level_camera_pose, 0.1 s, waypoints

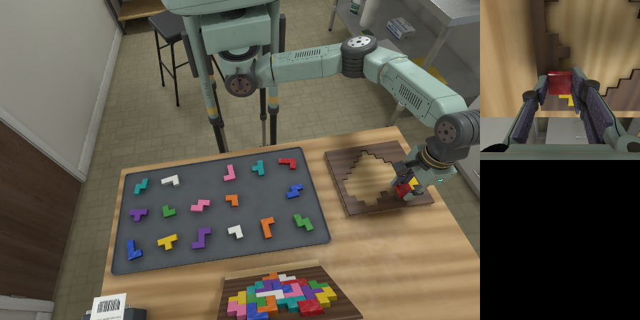R 388 651 313, 0 100 0, -12 0 99, 35. Base. Camera 704, -8 83 55, 100 10 0
R597663328500600500488500599035 B500500500

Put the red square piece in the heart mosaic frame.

R597665328500600500487500599026
